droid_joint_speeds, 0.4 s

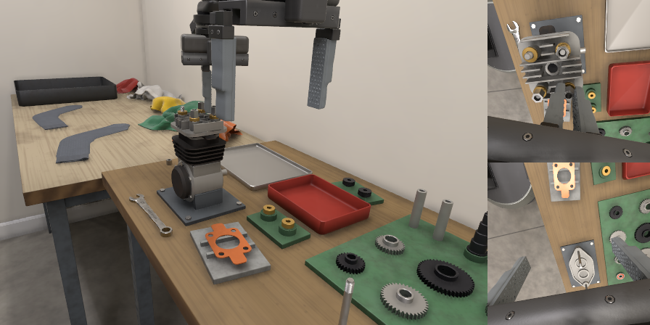R joints 132 41 -128 124 -66 21 -106, 442 -298 267, 0 0 -100, 100 6 0, 110. L joints 110 -6 -109 87 -69 21 76, 497 -30 202, 0 0 -100, 96 -29 0, 12. Torso joints 767. Base. Camera 235 -590 339, 47 80 -37, 87 -49 3

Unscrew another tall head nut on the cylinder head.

[-0.01, 0.00, 0.00, 0.00, 0.00, -0.01, 0.00, 0.00, -0.02, 0.01, 0.03, 0.00, -0.03, -0.03, 2.17, 1.00, 0.003, 0.000, 0.000, 0.000]
